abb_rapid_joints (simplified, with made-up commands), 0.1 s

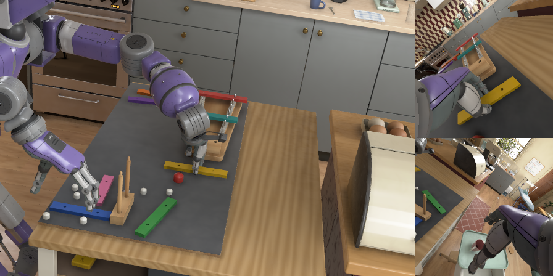R joints 21 70 46 120 78 -98 15, 388 -434 1097, 0 0 -100, 100 0 0, 96, tips 15 -12 123, 21 106 124, 4 106 125, -13 107 122. L joints 117 -1 -111 52 81 -103 142, 592 69 904, 0 0 -100, 1 -100 0, 23, tips 15 -27 124, 23 -66 126, 6 -66 126, -10 -40 63. Torso joints 420. Base. Camera 723 -1346 1767, -7 88 -48, 98 14 12
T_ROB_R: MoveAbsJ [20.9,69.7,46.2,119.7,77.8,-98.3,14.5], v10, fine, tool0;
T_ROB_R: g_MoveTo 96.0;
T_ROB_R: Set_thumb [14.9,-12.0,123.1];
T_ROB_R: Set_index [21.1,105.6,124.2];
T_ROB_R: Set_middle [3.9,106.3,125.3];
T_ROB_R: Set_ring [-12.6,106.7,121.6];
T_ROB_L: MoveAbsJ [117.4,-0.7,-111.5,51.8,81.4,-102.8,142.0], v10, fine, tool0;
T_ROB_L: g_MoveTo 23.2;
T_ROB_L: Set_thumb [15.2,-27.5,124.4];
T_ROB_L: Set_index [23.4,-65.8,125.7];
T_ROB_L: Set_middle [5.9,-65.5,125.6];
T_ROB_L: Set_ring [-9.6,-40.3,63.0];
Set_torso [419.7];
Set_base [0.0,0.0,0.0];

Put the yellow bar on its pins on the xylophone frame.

T_ROB_L: MoveAbsJ [118.1,-0.4,-111.1,52.4,81.6,-103.4,141.8], v30, fine, tool0;
T_ROB_L: g_MoveTo 8.2;
T_ROB_L: Set_thumb [16.1,-35.8,122.7];
T_ROB_L: Set_index [23.0,-62.4,125.1];
T_ROB_L: Set_middle [5.8,-62.1,124.5];
T_ROB_L: Set_ring [-9.6,-40.3,61.1];
Set_base [0.0,0.1,0.0];
